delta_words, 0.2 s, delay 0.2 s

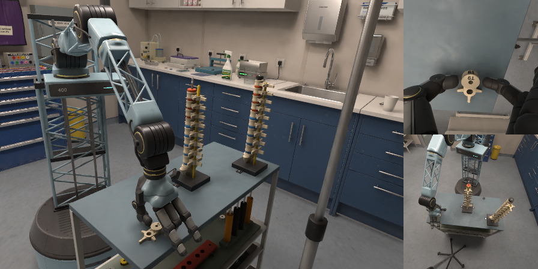R -98 545 631, 3 100 -2, 81 -3 -59, 44, tips 0 -35 158, 30 124 157, 0 33 160, -30 121 160. Camera 557, 2 36 93, 100 -6 0

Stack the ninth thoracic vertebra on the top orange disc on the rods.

R down 4 tipaway 0 close 2t500503500i500500500m500498500r500504497
